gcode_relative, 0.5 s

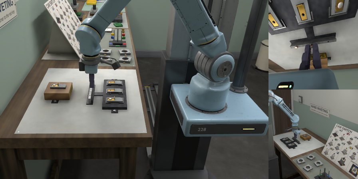R 62 -456 49, 0 0 -100, 100 0 0, 7. Camera 950 -388 510, -87 9 -48, 8 100 5

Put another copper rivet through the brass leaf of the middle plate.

G91 G1 X-0.5 Y62.4 Z-2.2 A0.0 B0.0 C-0.5 S0.4
